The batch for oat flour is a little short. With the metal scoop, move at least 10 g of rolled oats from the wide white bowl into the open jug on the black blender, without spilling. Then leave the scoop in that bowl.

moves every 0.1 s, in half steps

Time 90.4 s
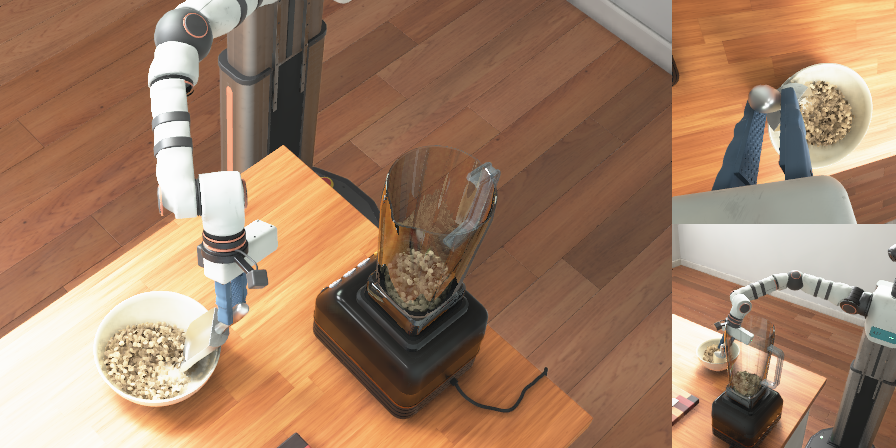C555 R492864457505591459440470426021e471797542

R499524516502492521500
R499522516502492523500
R497522516502492523500
R496522513502492523500
R497524510502492523500
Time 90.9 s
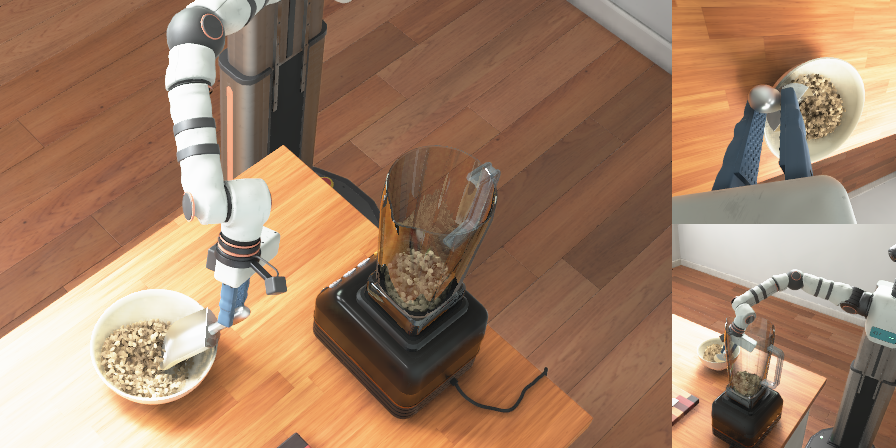C555 R491871460488591459454459421021e476794539

R498526506501492525500
R502530507500492529500
R503530505499490531500
R501526504498488529500
R494518505497488524500
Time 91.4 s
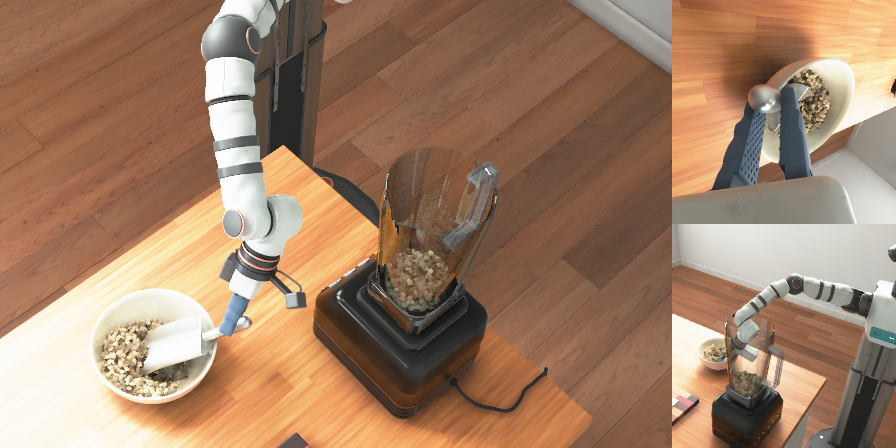C555 R491879460467584457474448419021e490793534

R490512505499490518500
R489506503500490515500
R487500502499488510500
R484498506497488510500
R483494510497486510500
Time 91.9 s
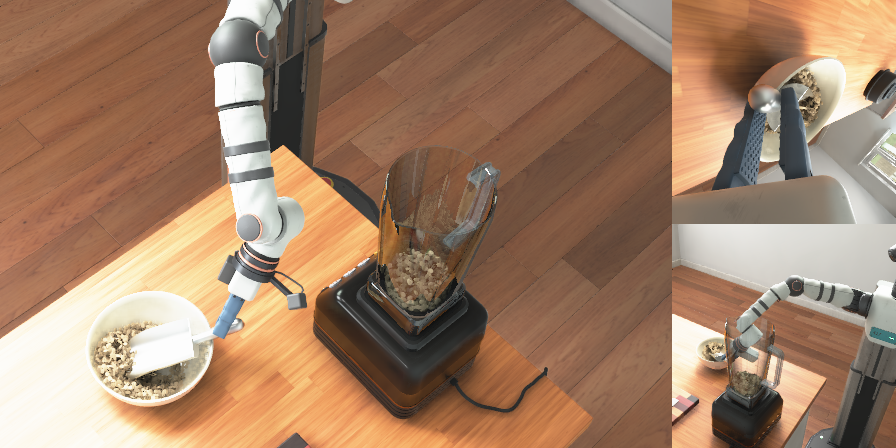C555 R487881461461578451491444418021e491793534

R485492510497486510500
R490492514497486512500
R495494517496484513500
R503496524494482519500
R513502529491482522500
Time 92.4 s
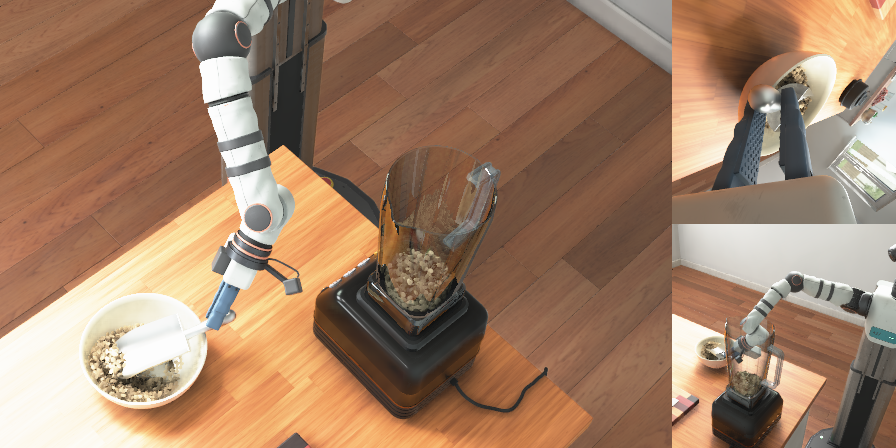C555 R485880464461572442511441420021e486792536

R518502530488480526500
R521498529488480528500
R519488528485484529500
R515476527483488530500
R512466522480490532500
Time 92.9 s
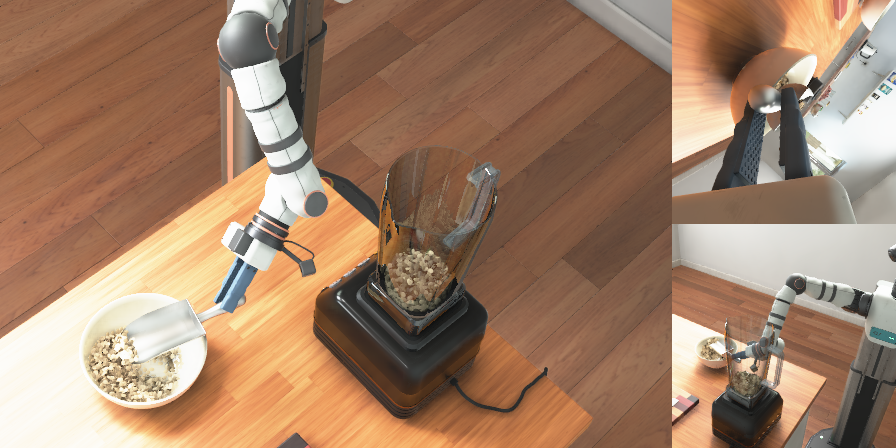C555 R490878471455552427539438432021e497789534

R511460520480492532500
R507456519480492532500
R504452516480494532500
R500448513480494532500
R497446512480494532500
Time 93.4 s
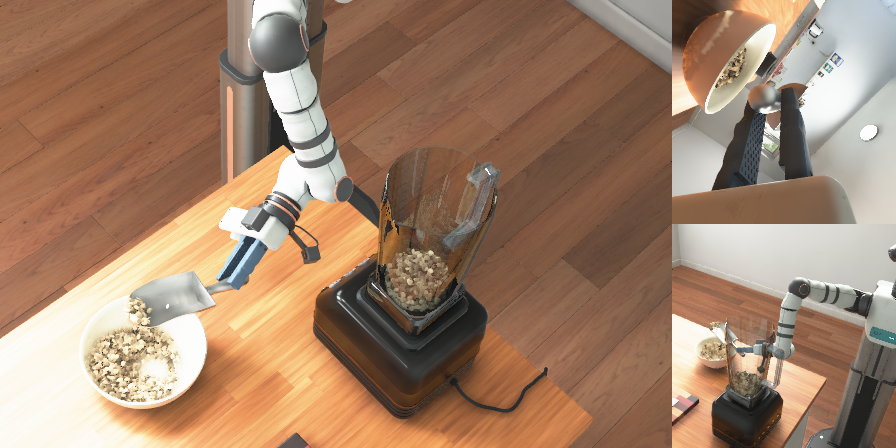C555 R492866475450523416563443447021e507789533

R493446510481494530500
R491446508481494530500
R492454506485496525500
R493468504489498518500
R495480503493498510500
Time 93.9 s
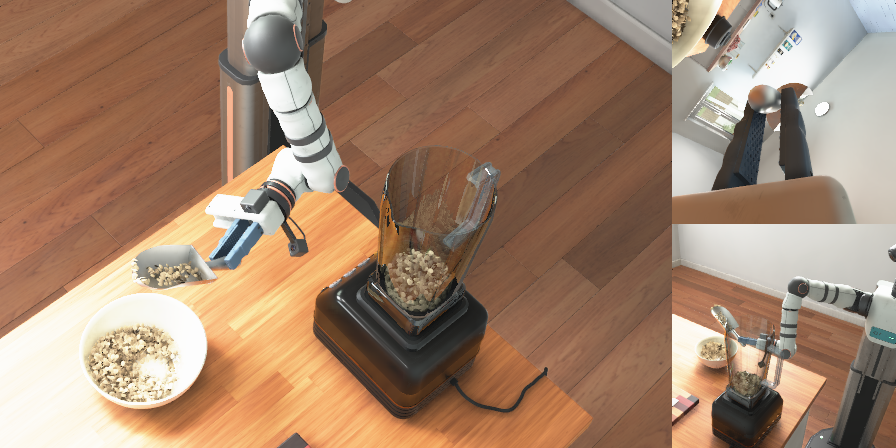C555 R490854477452499412578453458021e504789533

hold
R501498504498500501500
R501498504
hold
hold
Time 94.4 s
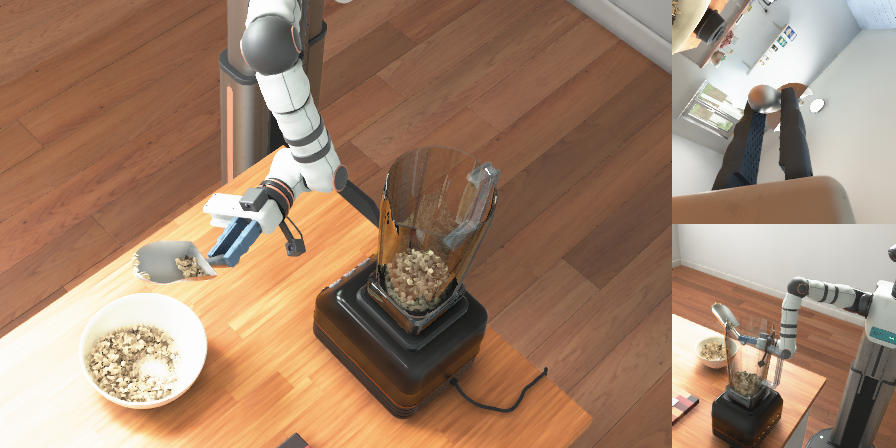C555 R489853477453496412579454460021e504790533

hold
hold
R504504501502502494500
R506514500505504489500
R509522498509506482500
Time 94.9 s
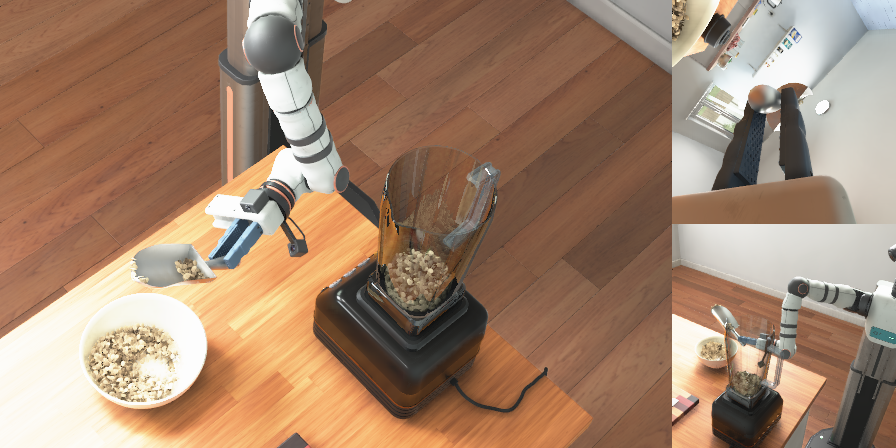C555 R490855476451500413576451457021e505789533

R509530496514510475500
R510532495517510471500
R508532494517510470500
R502532492517510470500
R499530489517510471500
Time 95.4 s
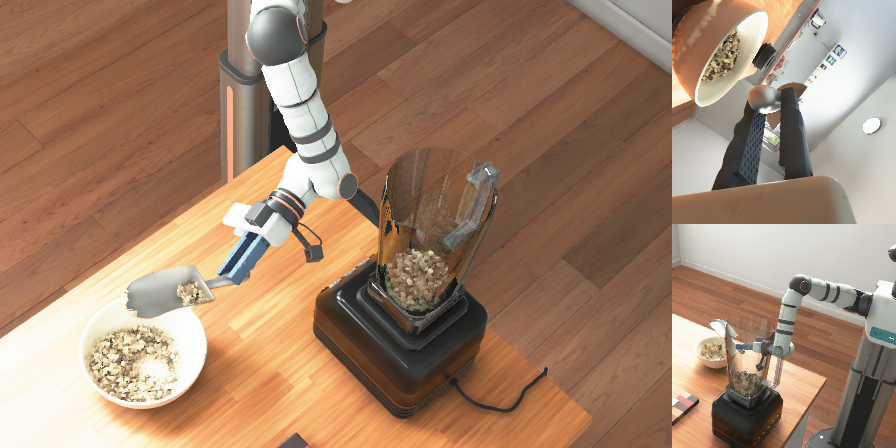C555 R492864474446527420555440442021e505786534

R496528486517510471500
R492526485515510469500
R490526483515510469500
R490524483515512471500
R493520481513514470500
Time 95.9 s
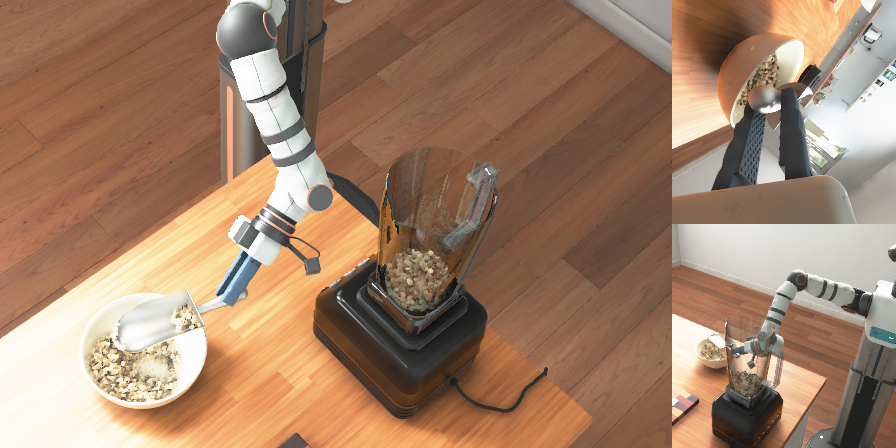C555 R489872469450555433530438428021e494787535

R497516482512516472500
R497514480512516472500
R497514480510516472500
R497512482508514473500
R494508484508512473500
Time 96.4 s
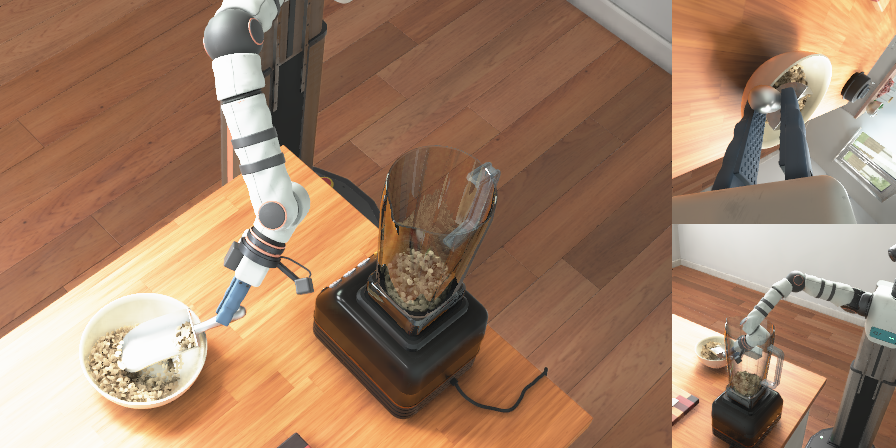C555 R489877463459574447501442418021e489790535

R493504490505508476500
R491502495504506480500
R494502500503502484500
R499502502501500488500
R513500506502500494500
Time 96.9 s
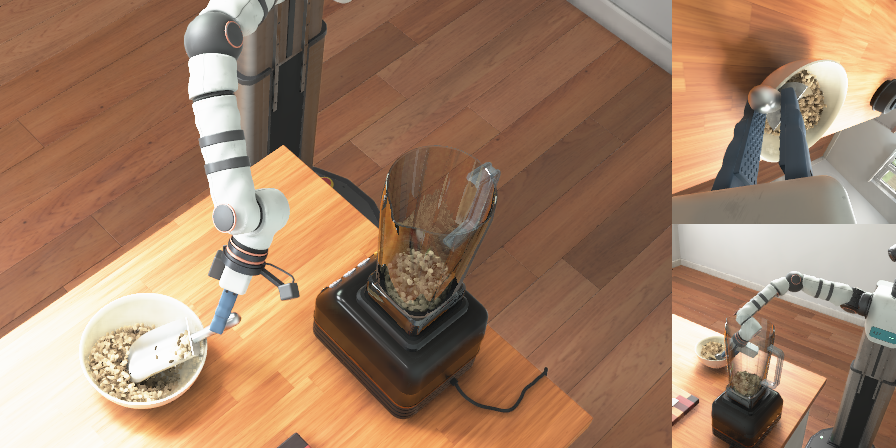C555 R487878461471583452486447416021e482793537

R524498509501500498500
R534498512
R536498513
R534500512
R532498511
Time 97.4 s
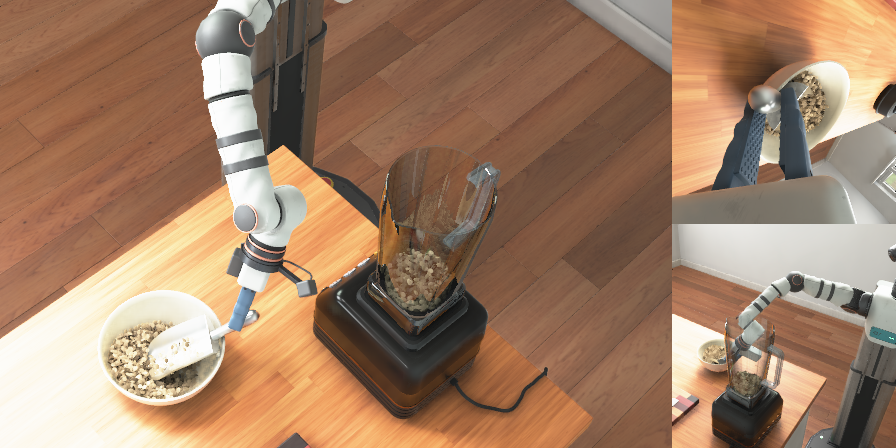C555 R495879463472583452486447416021e488791535

R524498509
R517498507
R509498505
hold
hold
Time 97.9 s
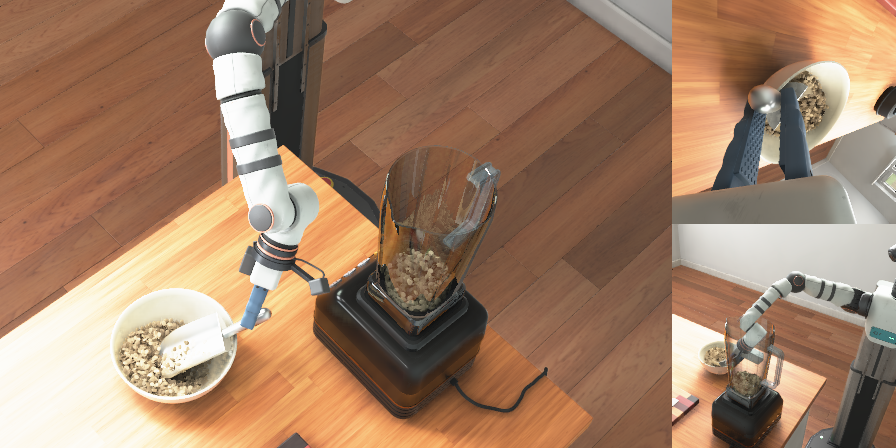C555 R499879464472584453486448416021e491790535

hold
hold
hold
R499496502
hold
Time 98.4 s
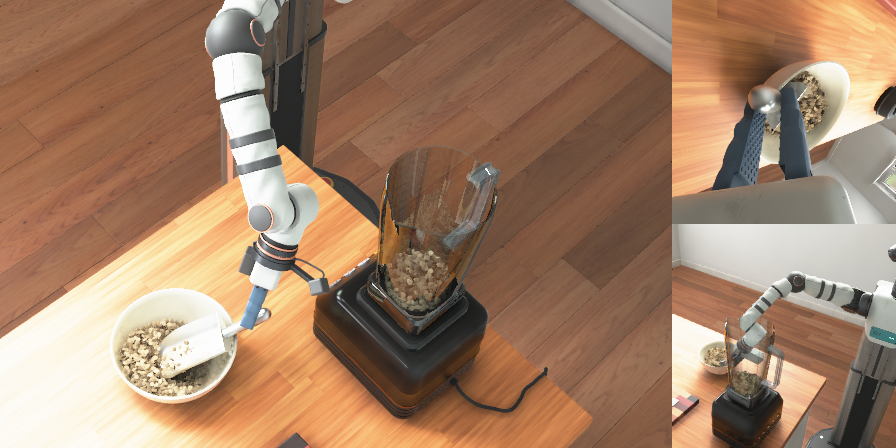C555 R499878464472584453486448416021e490790535

hold
hold
hold
hold
hold
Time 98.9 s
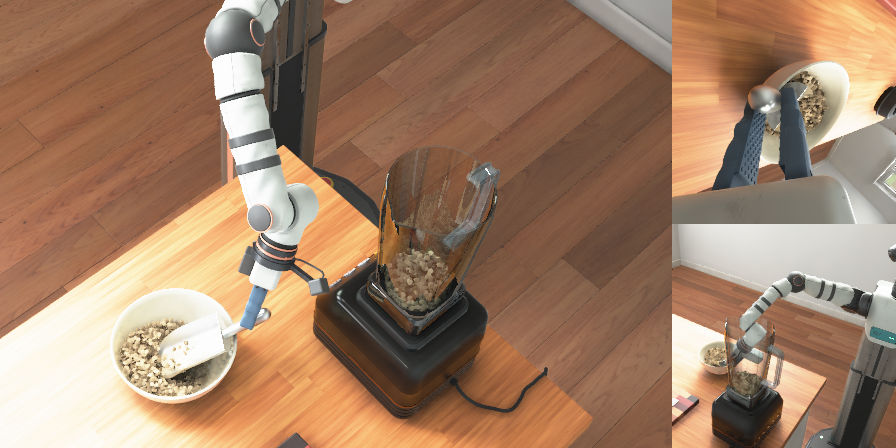C555 R499878464472584453486448416021e490790535

hold
hold
hold
hold
R499498504
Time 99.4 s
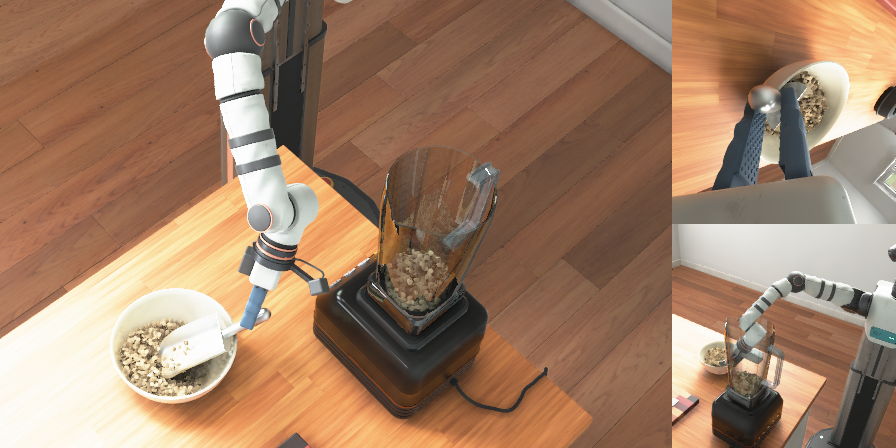C555 R499878464472584453486448416021e490790535

R498500506
R496502505499500502500
R493504504499500504500
R487506500500500506500
R485504500500500506500
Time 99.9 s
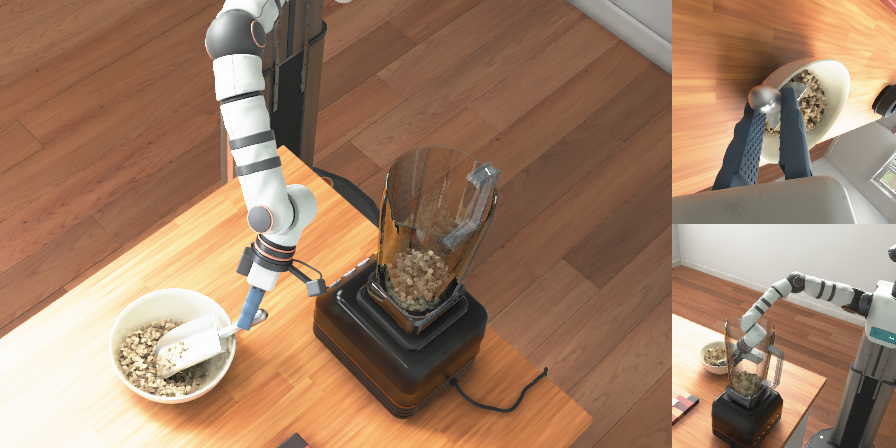C555 R497880464470583452488447416021e491790534

R485500502498498506500
R484496504498496506500
R484494504498496506500
R486492504498494506500
R488492507498492508500
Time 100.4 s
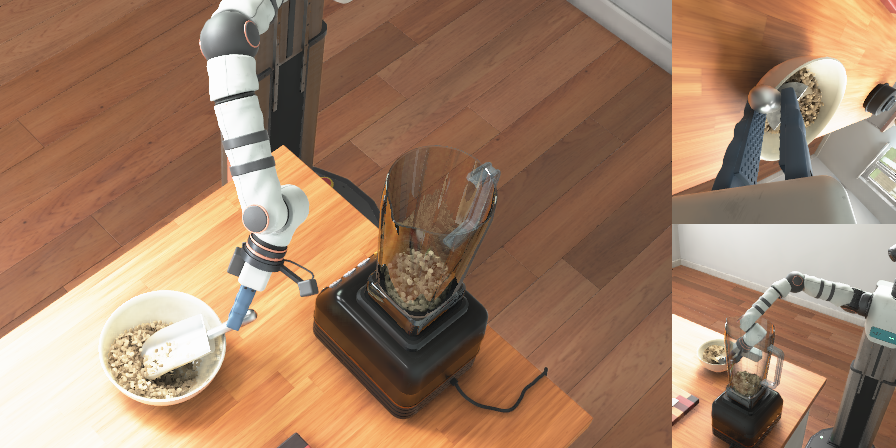C555 R493879464468581450493446416021e488791535

R489494509497490510500
R491494510495490509500
R493494510497490510500
R495494511497488510500
R496494513495488511500
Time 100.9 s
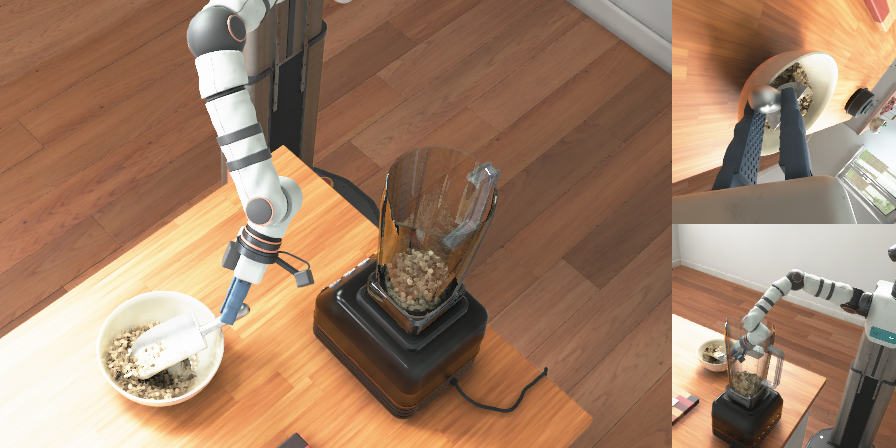C555 R490878465467577445507443418021e483791537

R499496516494486515500
R510500524490484520500
R519504528486484525500
R522502531485484529500
R522496531483486530500
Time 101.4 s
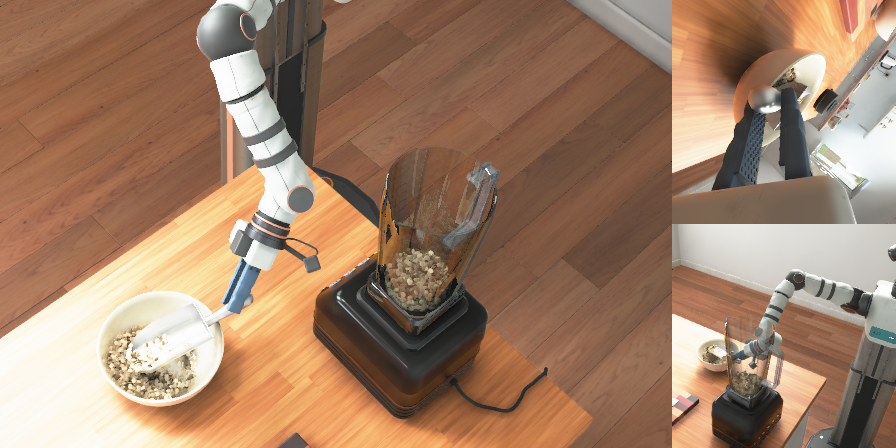C555 R493879471463563432531439427021e490788535

R515484527481490530500
R510472524481492530500
R503464520481492530500
R499460516481494530500
R496456513481494530500
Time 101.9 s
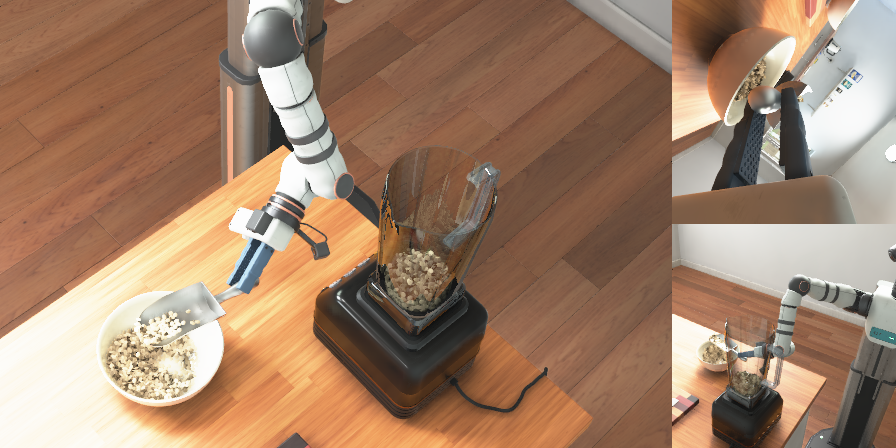C555 R495871476455537419554439442021e505787533

R495454511479494529500
R491452510479494529500
R487452509479494529500
R486450506479496529500
R484454504480496527500
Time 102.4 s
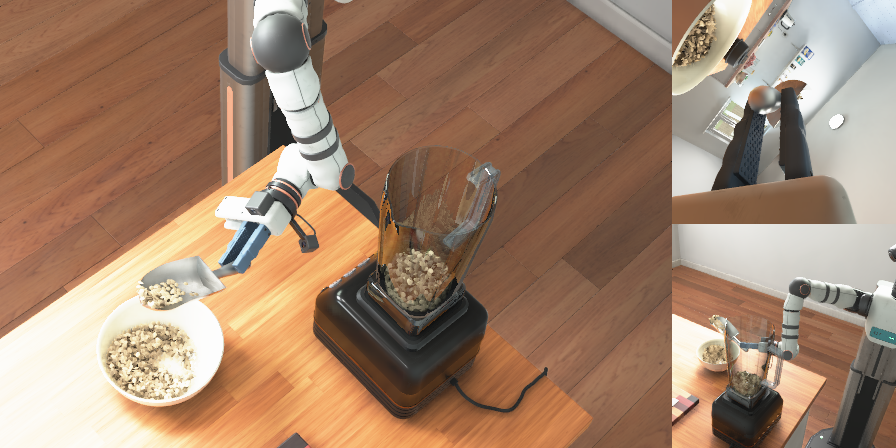C555 R493859478454508412574448457021e507789533

R487464502486496521500
R491476502490498512500
R495486503494500505500
hold
hold
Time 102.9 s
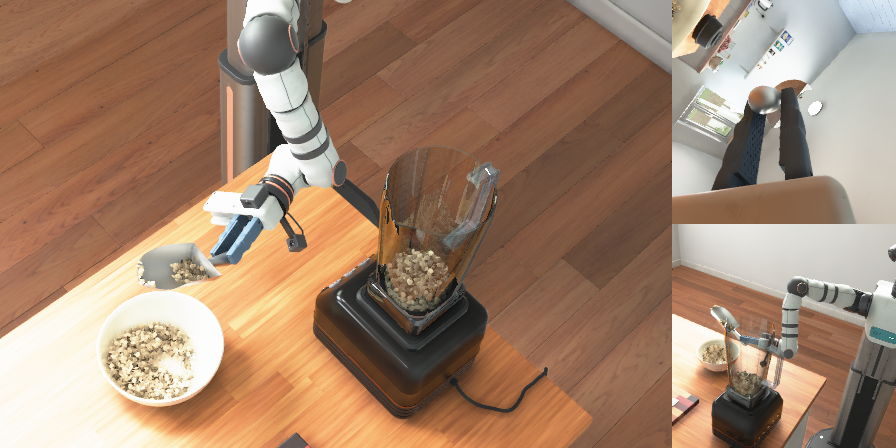C555 R490853478456496410580453462021e503790533

hold
hold
hold
hold
hold
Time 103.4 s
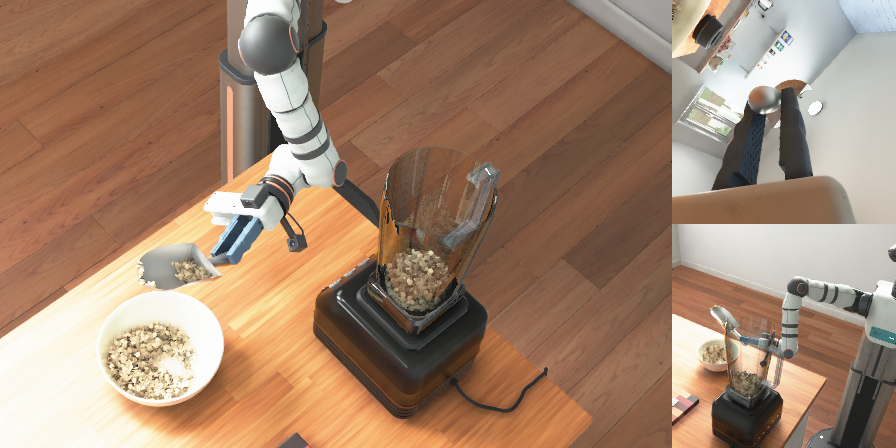C555 R491853478456496410580453462021e503790533

hold
hold
hold
hold
hold
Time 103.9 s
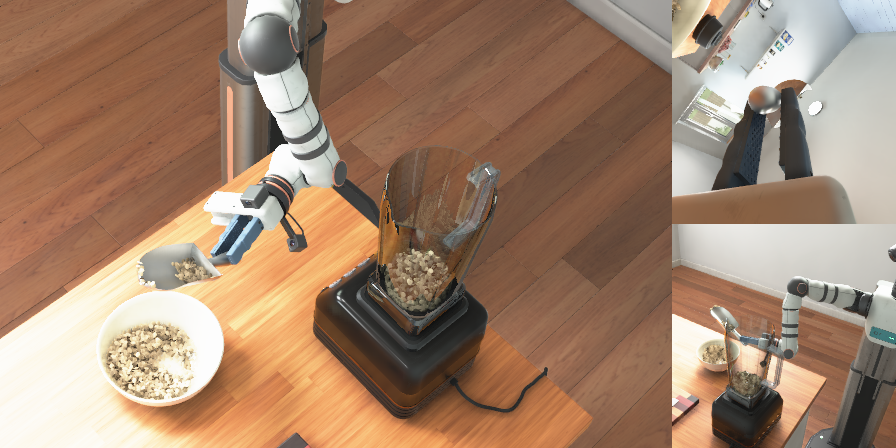C555 R491853478456496410580453462021e503790533

hold
hold
hold
hold
hold
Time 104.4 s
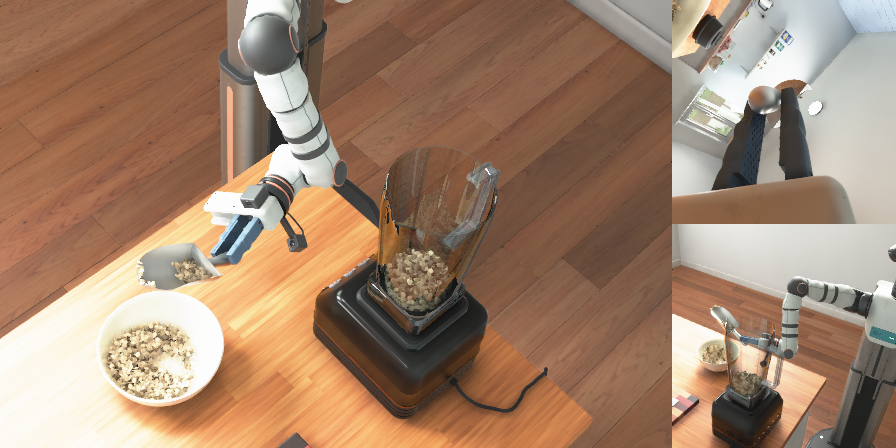C555 R491853478456496410580453462021e503790533

hold
hold
hold
hold
R506494502
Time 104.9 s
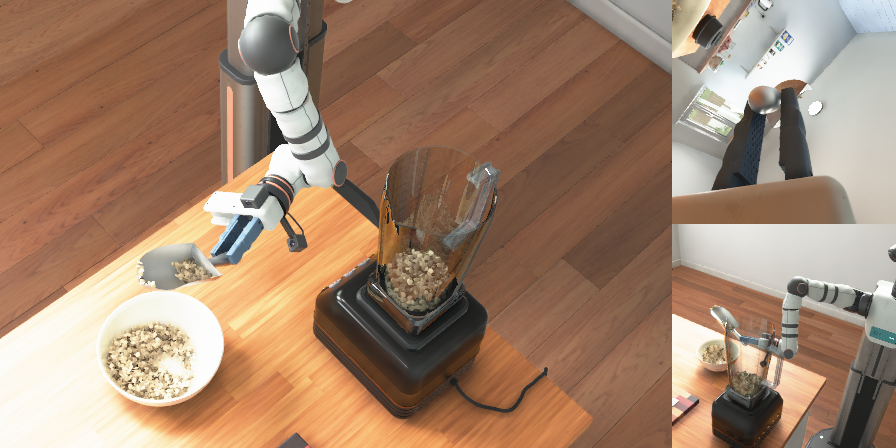C555 R491853478456496410580453462021e503790533

R510488501501498498500
R518480501503498497500
R525472499506500495500
R534458497506498493500
R542448498507498492500
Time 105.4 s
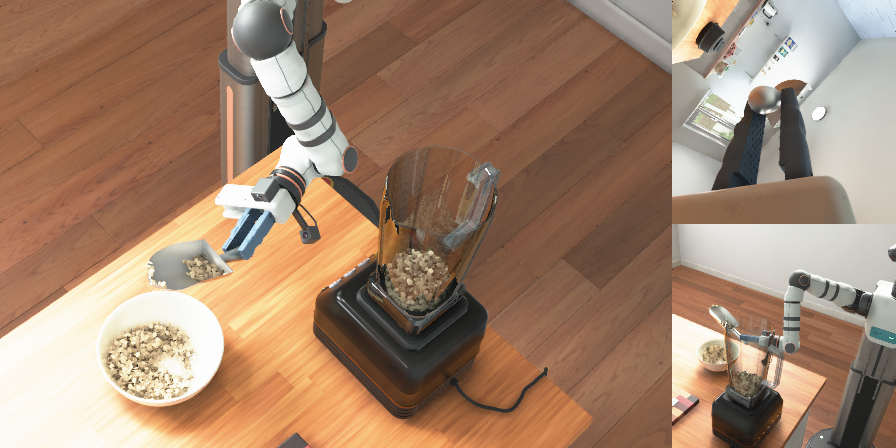C555 R496847477456503410578451461021e499783535

R549438497510496488500
R555426497512494489500
R556416500512490489500
R558410502510488488500
R555406504509486490500
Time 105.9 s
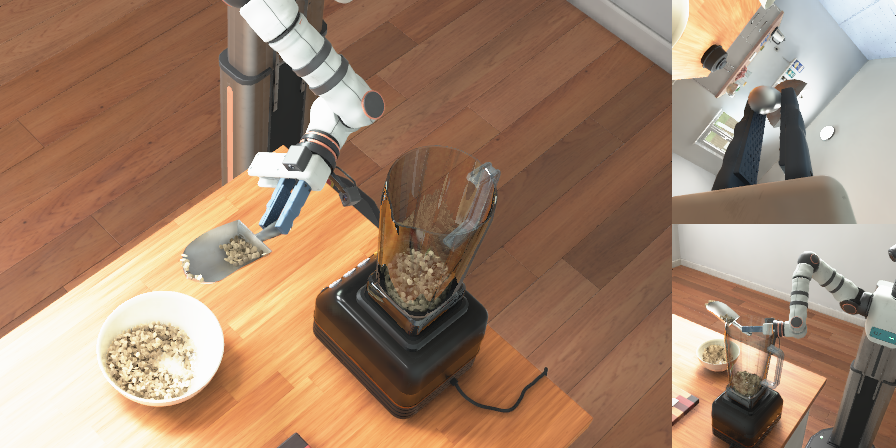C555 R510827477463518409574447459021e492766546

R551404504509484492500
R548404508506480493500
R544404513504476495500
R541408518503474497500
R542414520502472499500
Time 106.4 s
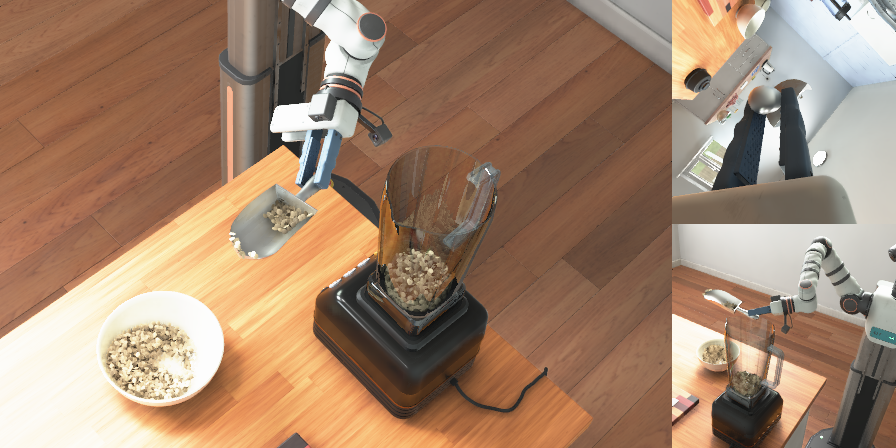C555 R523802479482527405578445470021e482756561

R545422525500470500500
R545430530498470499500
R548440537498468499500
R548450541498466499500
R550464544498466499500
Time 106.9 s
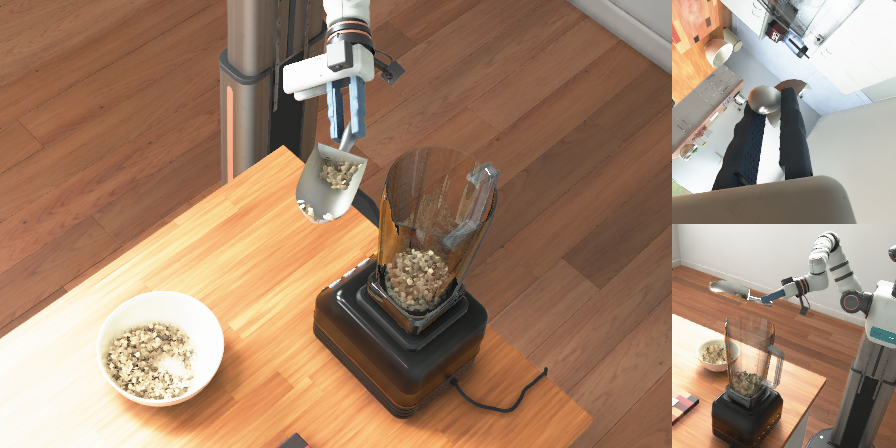C555 R535784488511528405583445493021e473755572

R549474546500466500500
R551486546499468502500
R553494549500468500500
R549498546502470501500
R544500542502474501500
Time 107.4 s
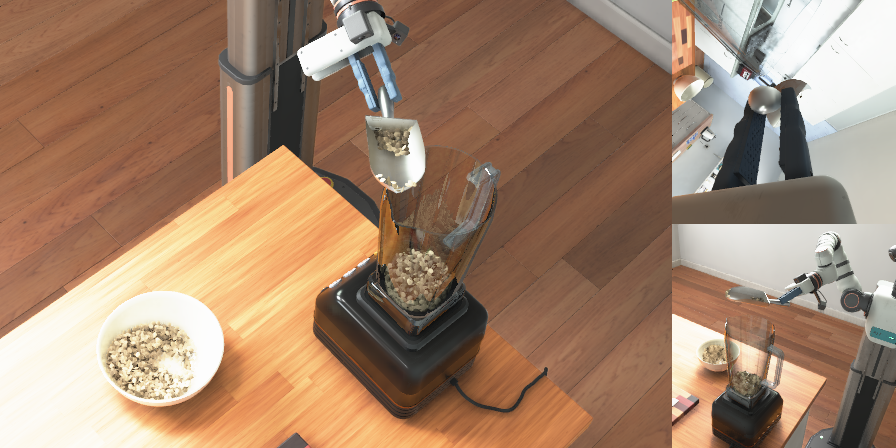C555 R548780500538529412582445517021e468757577

R537504536502478501500
R532506532502482501500
R526506526502486501500
R521504521502490501500
R515502513500494500500
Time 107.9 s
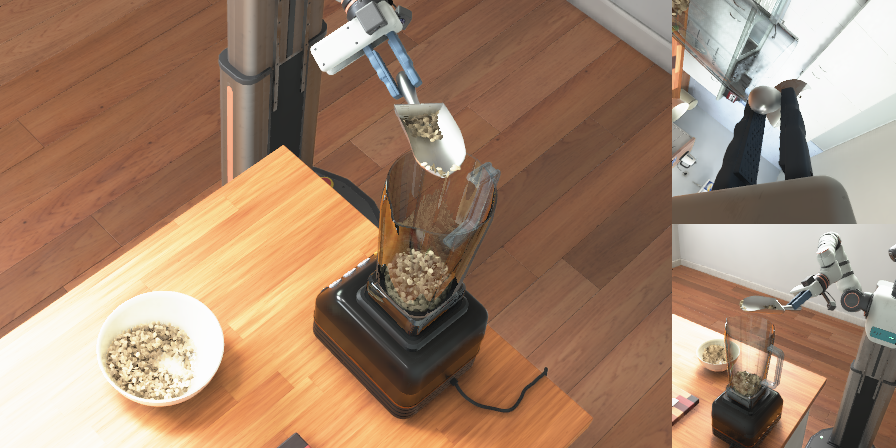C555 R555782508551532420578445528021e467757578

R510502507500496500500
hold
hold
R501498502
hold
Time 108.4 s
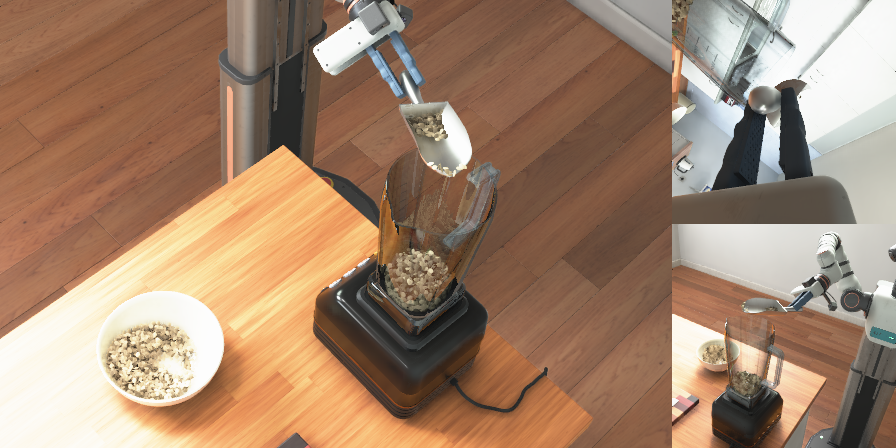C555 R556782509552532421578445529021e467757578

hold
R505496504503500497500
R507494504510502495500
R510492503519504491500
R512488501525504486500
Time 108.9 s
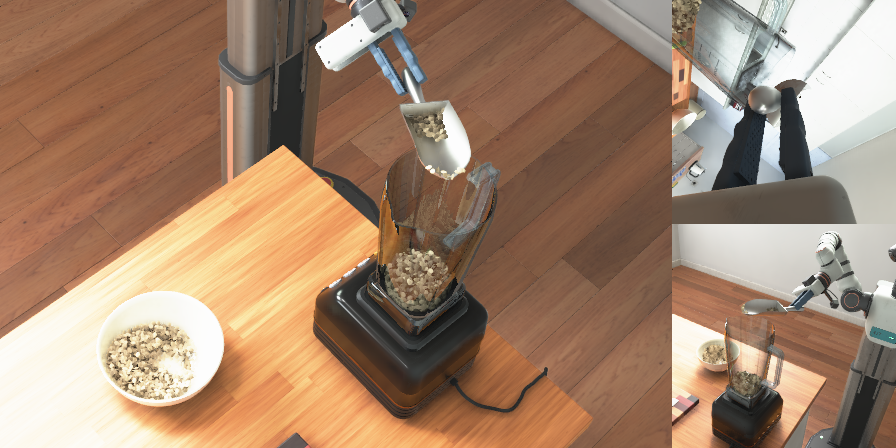C555 R557781509552537423576439523021e468756578

R512486501530504484500
R511484499532504482500
R511480497532506482500
R512478495530506482500
R512478493530506484500
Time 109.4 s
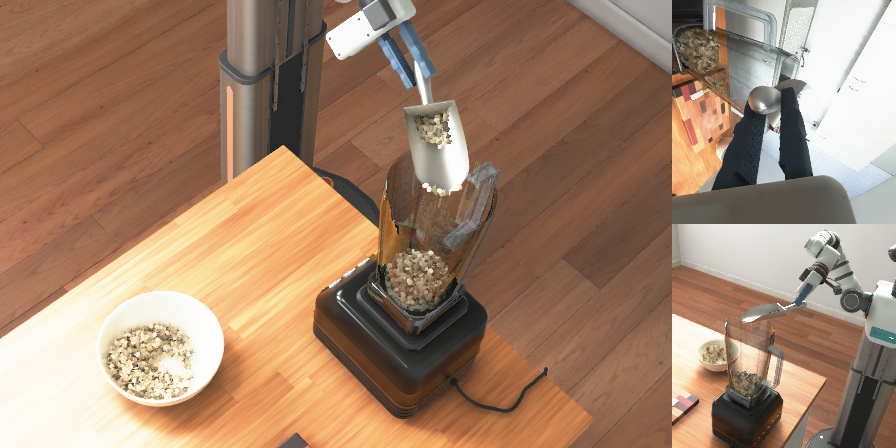C555 R559777508555551434566425497021e471756574

R509478490530506484500
R510480486530504482500
R513482485531504480500
R513482483529506477500
R512484481528506477500
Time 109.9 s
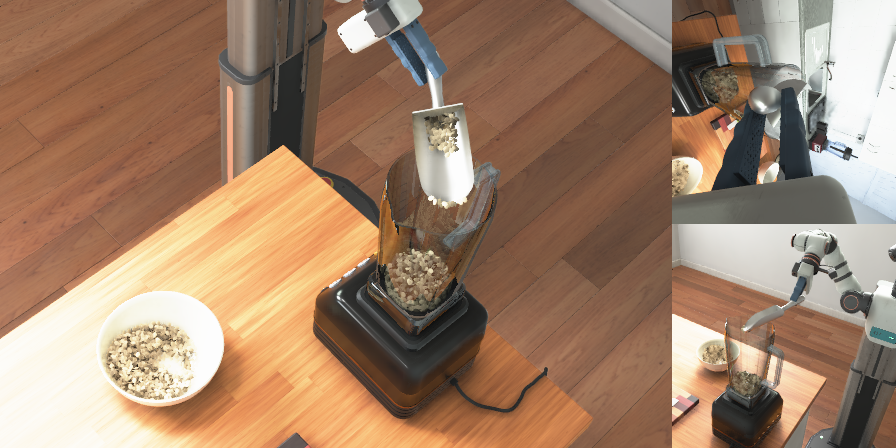C555 R562772504562559448551419470021e475755569

R504486480528504477500
R495486480526506476500
R490488478526506476500
R487488480526506476500
R485490479528506477500
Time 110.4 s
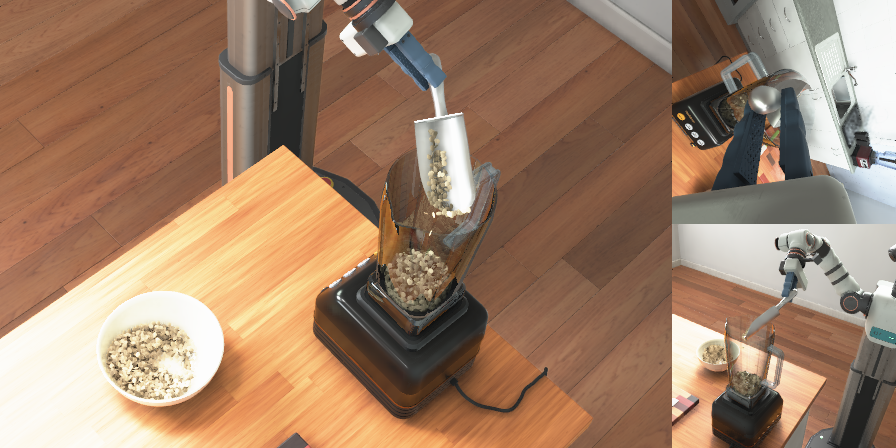C555 R560768498573556460531422446021e474760562

R486492477528508475500
R484494477526508474500
R482496476526506476500
R480494475526506476500
R480490475526506474500
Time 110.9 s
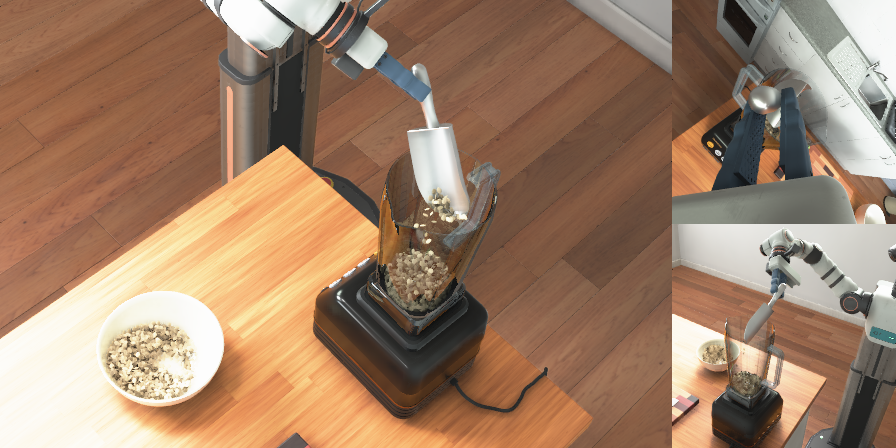C555 R555767490583547470510435425021e472768556

R477486479524506474500
R477484479524506474500
R475484478525506472500
R475488478525506472500
R475490480523506471500
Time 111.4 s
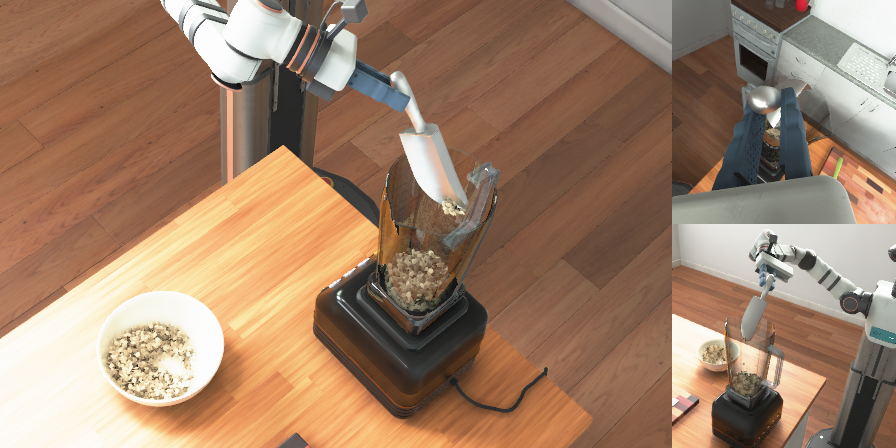C555 R548764484592531475491455411021e470775552

R476492481524506474500
R478494481524506474500
R480496484522506475500
R484498489516504482500
R491500495510502488500
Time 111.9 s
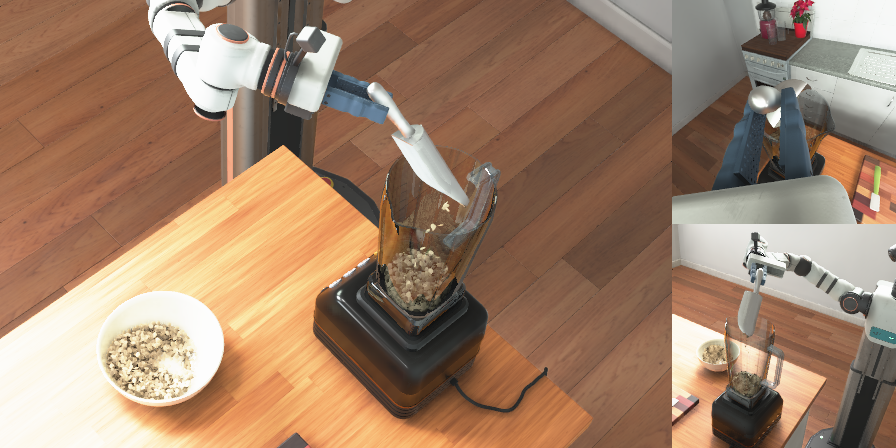C555 R542763478596515476479479405021e467782549

R498500501
R501498504
R503498505500500500500
hold
hold
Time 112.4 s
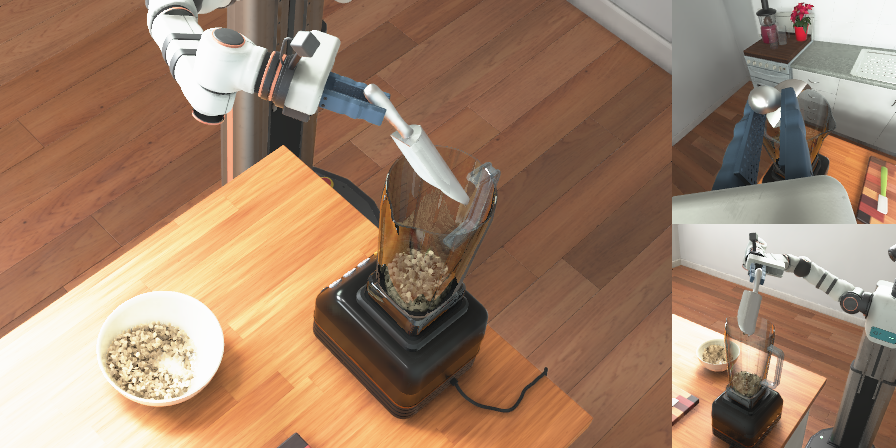C555 R541763478596514475478481404021e467783549

hold
hold
hold
hold
hold
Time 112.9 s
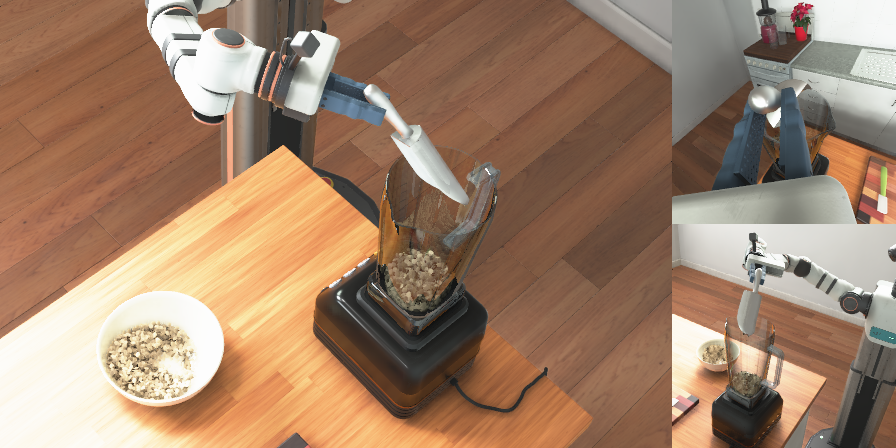C555 R541763478596514475478481404021e467783549

hold
hold
hold
hold
hold
